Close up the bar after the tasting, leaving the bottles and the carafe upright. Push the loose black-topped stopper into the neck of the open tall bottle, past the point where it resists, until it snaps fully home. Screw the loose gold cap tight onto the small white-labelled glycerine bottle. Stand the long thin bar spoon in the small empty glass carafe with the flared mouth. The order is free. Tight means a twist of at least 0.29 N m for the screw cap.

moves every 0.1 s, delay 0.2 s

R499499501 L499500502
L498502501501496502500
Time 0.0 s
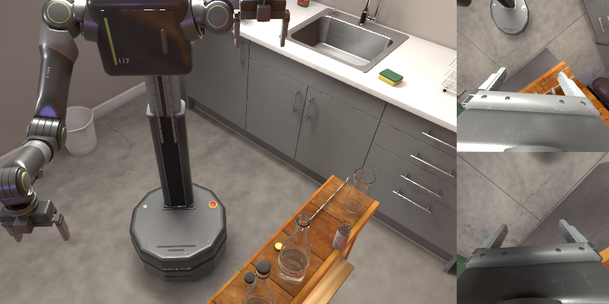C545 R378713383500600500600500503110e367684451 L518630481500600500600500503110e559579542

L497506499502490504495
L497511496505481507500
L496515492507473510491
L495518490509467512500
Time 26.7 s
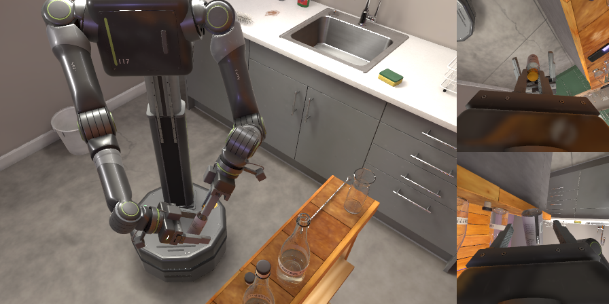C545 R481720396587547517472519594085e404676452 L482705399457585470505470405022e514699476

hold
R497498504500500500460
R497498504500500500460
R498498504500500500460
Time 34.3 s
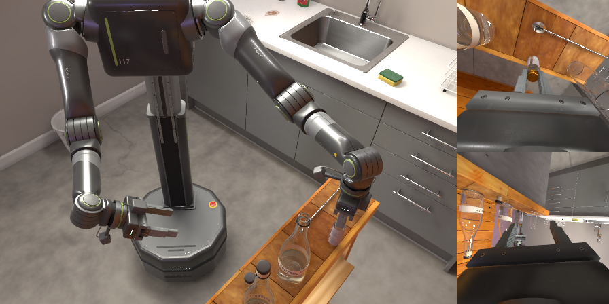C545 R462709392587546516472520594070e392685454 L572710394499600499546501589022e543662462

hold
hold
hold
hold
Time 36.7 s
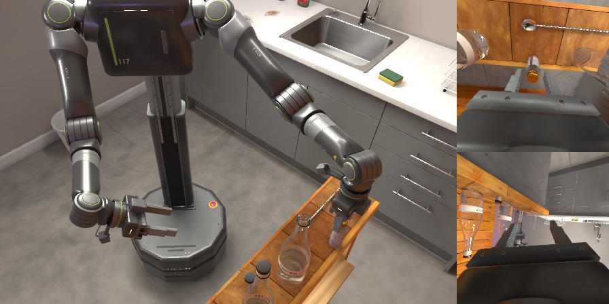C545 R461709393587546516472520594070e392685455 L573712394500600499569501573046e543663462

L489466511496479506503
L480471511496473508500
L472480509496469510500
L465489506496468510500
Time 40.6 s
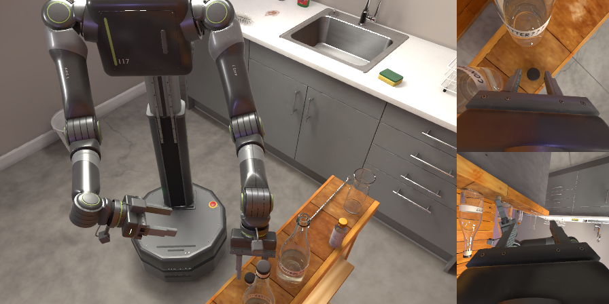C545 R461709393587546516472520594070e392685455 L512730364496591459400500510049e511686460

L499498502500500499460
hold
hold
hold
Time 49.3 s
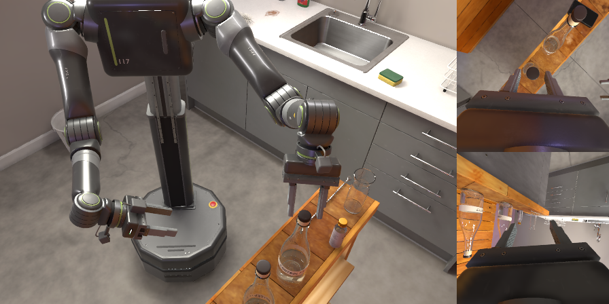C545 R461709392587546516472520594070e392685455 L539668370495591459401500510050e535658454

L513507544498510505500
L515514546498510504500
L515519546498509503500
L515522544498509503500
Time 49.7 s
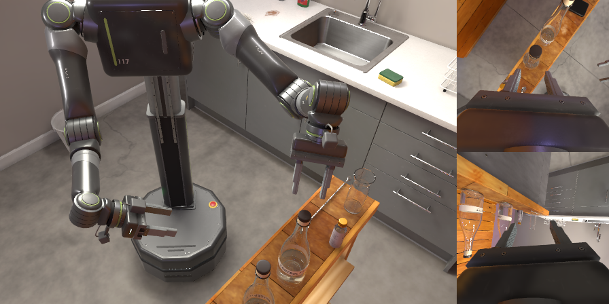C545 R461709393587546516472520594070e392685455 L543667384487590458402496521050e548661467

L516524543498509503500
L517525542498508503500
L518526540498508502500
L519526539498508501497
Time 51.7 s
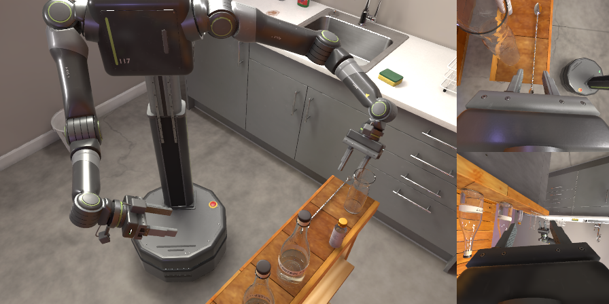C545 R461709392587546516472520594070e392685454 L590721445460581457426500568040e574658530

L501507505500500500492
L504516509500499500486
L504523510
L503526509
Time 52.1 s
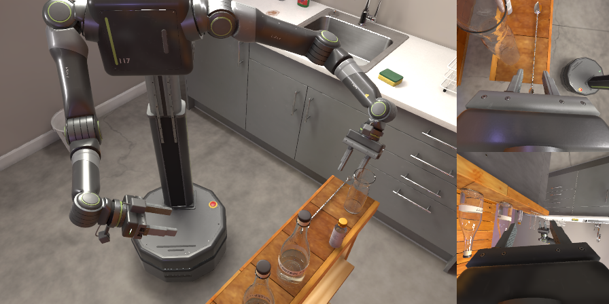C545 R461709393587546516472520594070e392685454 L590722446461581457426500568040e573659530

L501522506
L499514503
L499506502
hold
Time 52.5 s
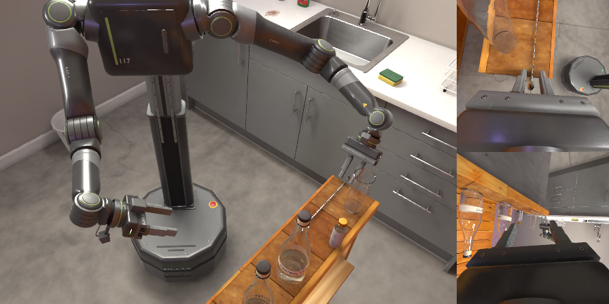C545 R461709393587546516472520594070e392685454 L592733449461581457426500567026e571666529

hold
L499500501500499500474
hold
hold
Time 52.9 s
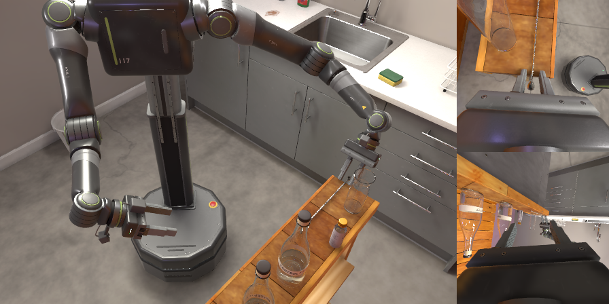C545 R461709393587546516472520594070e392685454 L592734449461581457426500567026e570668528

L498500501500500499500
hold
L500499500
hold
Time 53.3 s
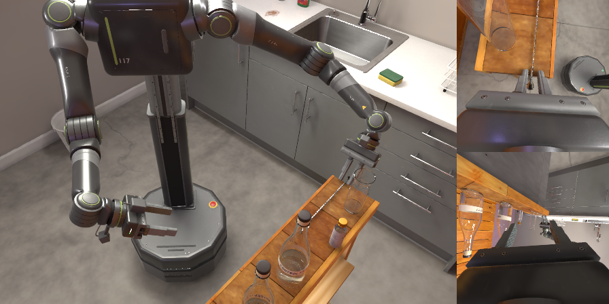C545 R461708393587546516472520594070e392685454 L592735450460581457426499567013e570668529

hold
hold
hold
hold
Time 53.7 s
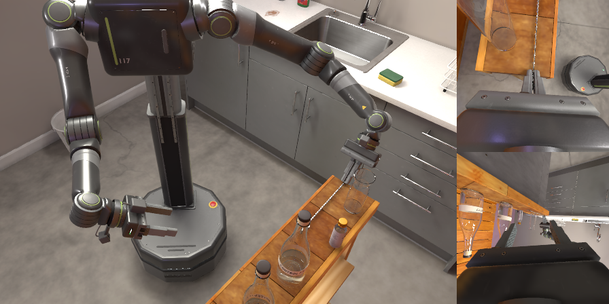C545 R461708393587546516472520594070e392685454 L592735449461581457426500567003e570668529

L499490502501501499500
L500480502501504497500
L498469502503509494500
L496461501505514490500
L494455497506519487500
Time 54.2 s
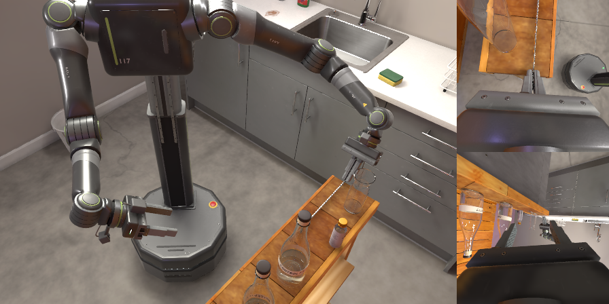C545 R461709393587546516472520594070e392685454 L592731449462583459427501569003e571664530

L492453493506521485500
L491452491504521484500
L492452490503520483500
L493452489502519482500
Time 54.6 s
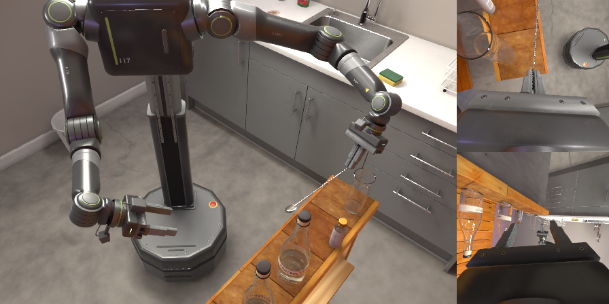C545 R461709393587546516472520594070e392685454 L590713447470592476449506586003e576652527

L494451489501518481500
L495451489500517480500
L496450489499517479500
L497449489498516479500
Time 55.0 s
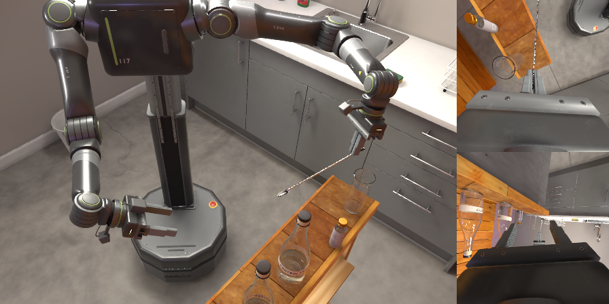C545 R461709393587546516472520594070e392685455 L588692442492599486479512597003e577641522

L498449489497514478500
L499448489496513478500
L499448490495513478500
L500447491495512477500
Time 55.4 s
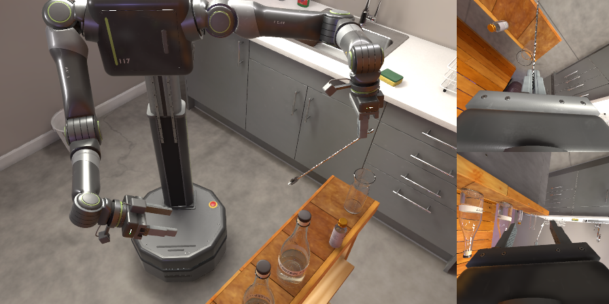C545 R461709393587546516472520594070e392685455 L587669436521596482509517598003e577634517

L502447491495511476500
L503449491495510476500
L505453492496508476500
L507463493498506479500
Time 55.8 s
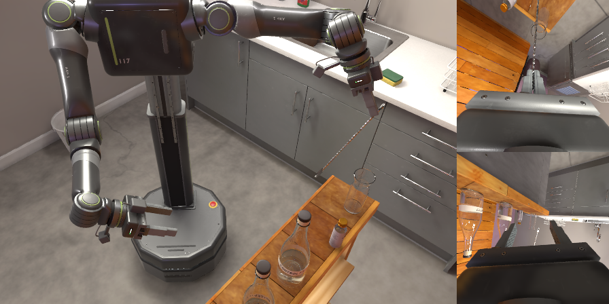C545 R461709393587546516472520594070e392685455 L588646431548582469533516593003e577631513

L508476493500504483500
L507490495502503488500
L506501498502502493500
L503503501
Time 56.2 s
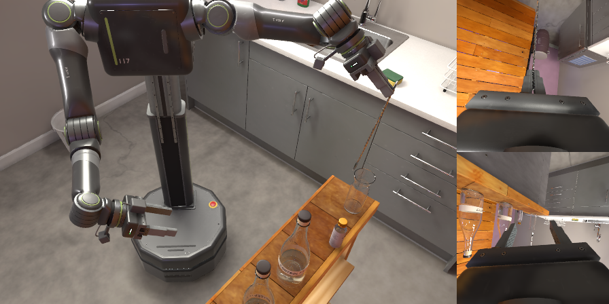C545 R461709393587546516472520594070e392685455 L591630426568562461545506589003e576634506

L500500503500500499500
hold
hold
hold
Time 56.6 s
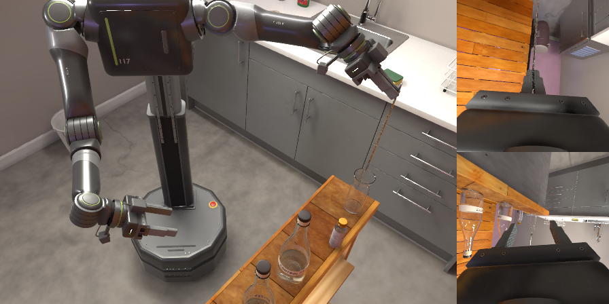C545 R461709393587546516472520594070e392685455 L593630425571558461547501588003e576636506

hold
L499500501
hold
L499500502
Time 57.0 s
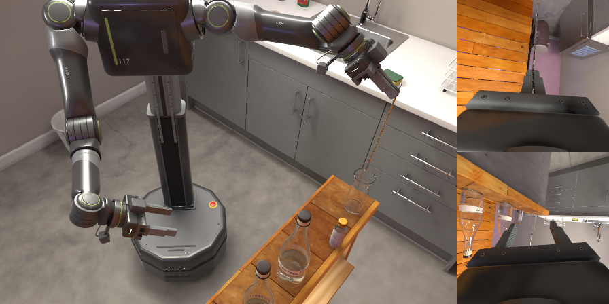C545 R461709393587546516472520594070e392685455 L593630425571558461547501588003e575636505

hold
hold
hold
L499507502
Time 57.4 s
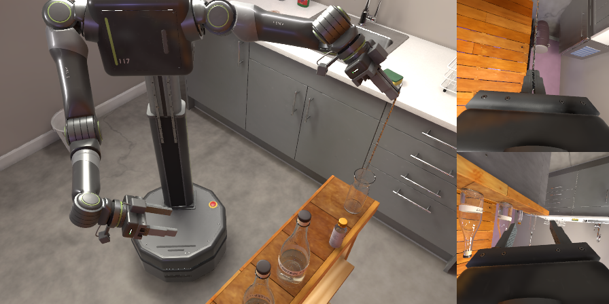C545 R461709393587546516472520594070e392685455 L593631425571558461547501588003e575636505

L499515502
L498519503
L498520503
L499522502
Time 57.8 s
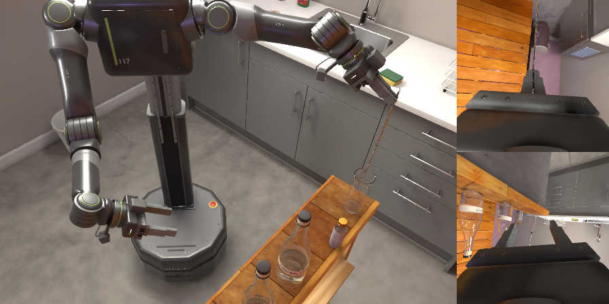C545 R461709393587546516472520594070e392685455 L593635425571558461547501588003e576637507

L499524502
L499528502
L500530501501500501500
L506530498502500504500
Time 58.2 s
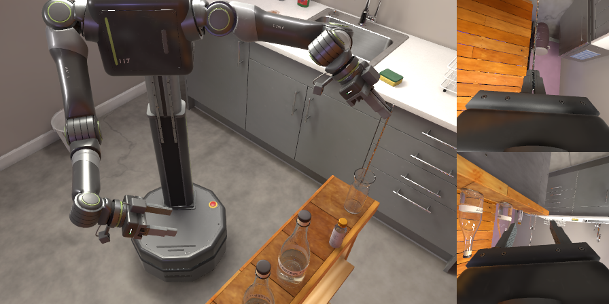C545 R461709393587546516472520594070e392685455 L593646425571558461547501588003e576641510

L512530495504500507500
L514529494505500509500
L513527494504500509500
L508520497502500505500
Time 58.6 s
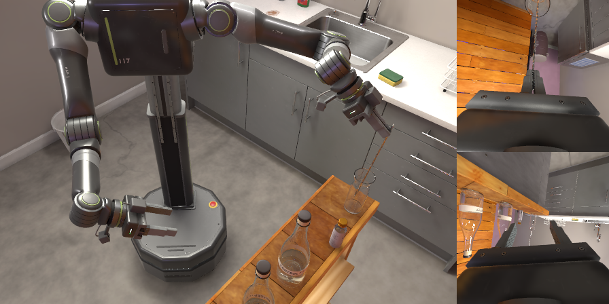C545 R461709393587546516472520594070e392685455 L597660423567565464547501588003e575648511

L503512500501500502500
L500505502
L498500502
hold
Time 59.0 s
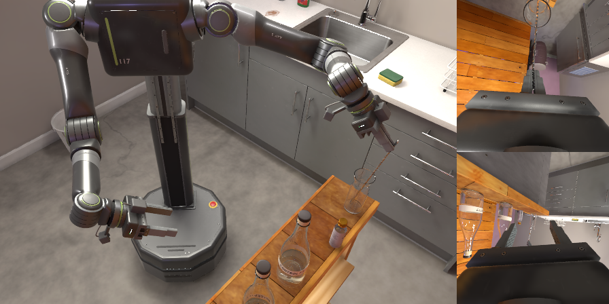C545 R461709393587546516472520594070e392685455 L601669421561571467547501588003e574653509

hold
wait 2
L499498502
L499497502
hold
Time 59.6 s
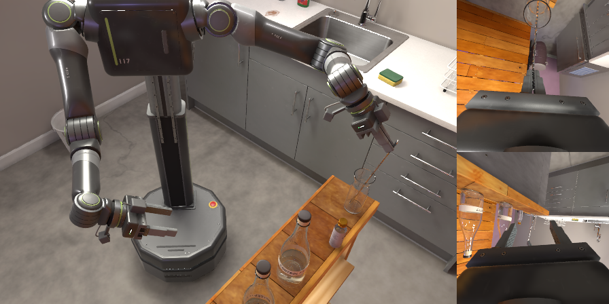C545 R461709393587546516472520594070e392685455 L600669421562571467547501588003e573653509

hold
hold
L499500502
L499502502
L499504502
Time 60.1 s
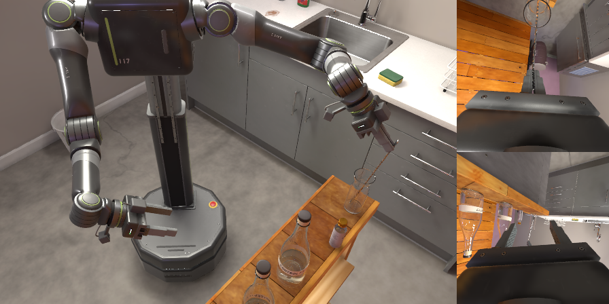C545 R461709393587546516472520594070e392685455 L601669421562571467547501588003e573653509

L498504502
L498504502
L498506502
L499499502
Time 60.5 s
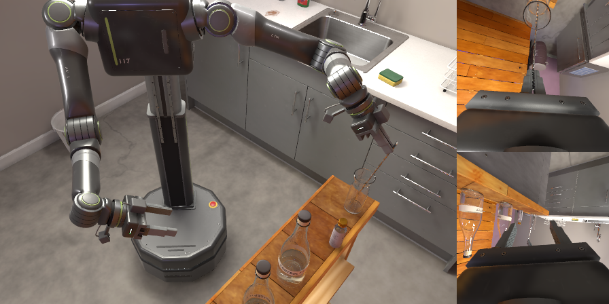C545 R461709393587546516472520594070e392685455 L601670421562571466547501588003e573654509

hold
hold
hold
hold
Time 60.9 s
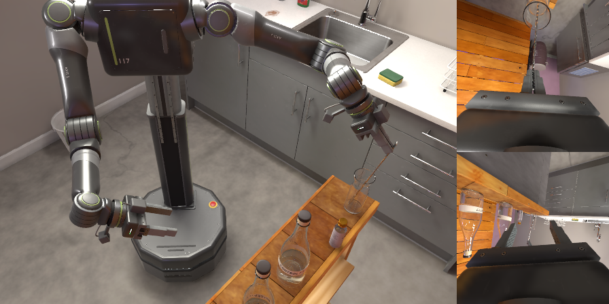C545 R461709393587546516472520594070e392685454 L601671421562571467547501588003e573654509

hold
L498498502500500500532
hold
hold
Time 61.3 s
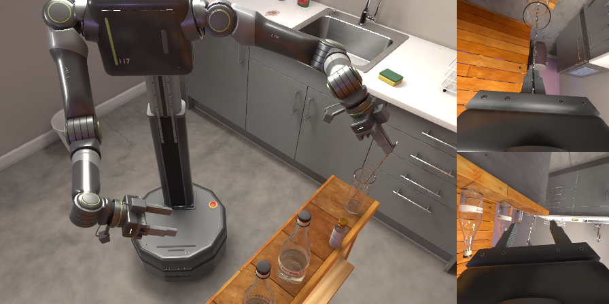C545 R461709393587546516472520594070e392685455 L600670421562571467547501588003e573654509

hold
hold
hold
L495497504500500500504
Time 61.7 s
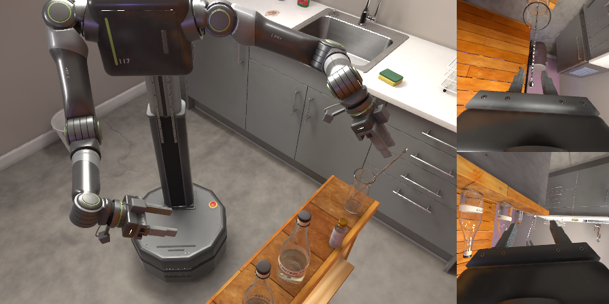C545 R461709393587546516472520594070e392685455 L600670421561572467547501588035e573654509

L488496508
L481494512500500500504
L475492515
L473491516500500500505
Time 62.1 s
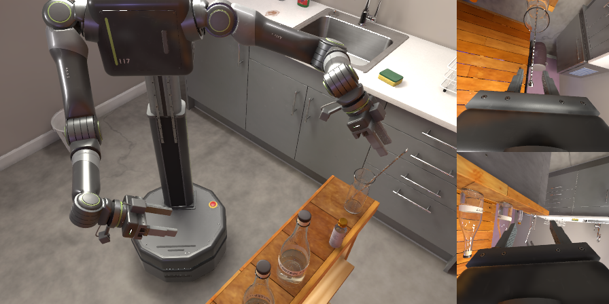C545 R461709393587546516472520594070e392685455 L597670423561572467547501588043e574653510

L473492516
L476492514
L481494511500500500500
L488496508
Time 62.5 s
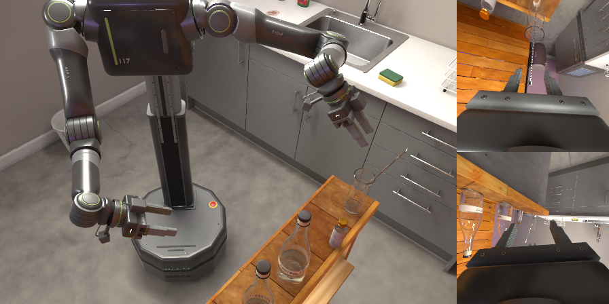C545 R461709393587546516472520594070e392685455 L586666429561571467547501588048e575650513

hold
L498499502500500500503
L499499502
hold
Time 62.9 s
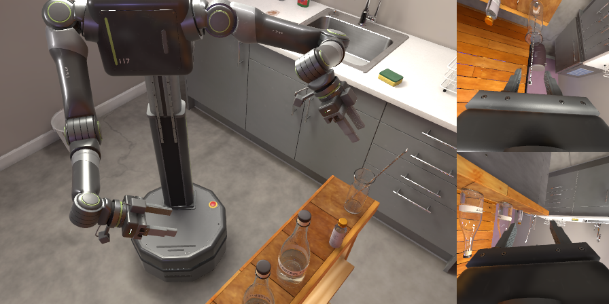C545 R461709393587546516472520594070e392685455 L582665431562571467547501588048e575648514

hold
hold
hold
hold
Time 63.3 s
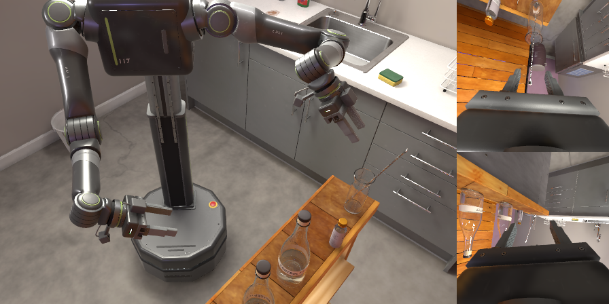C545 R461709393587546516472520594070e392685455 L582665431561572467547501588051e575648514

hold
hold
hold
hold
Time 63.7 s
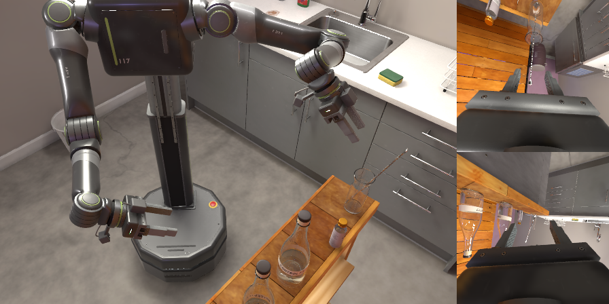C545 R461709393587546516472520594070e392685455 L582665431561572467547501588051e575648514

hold
hold
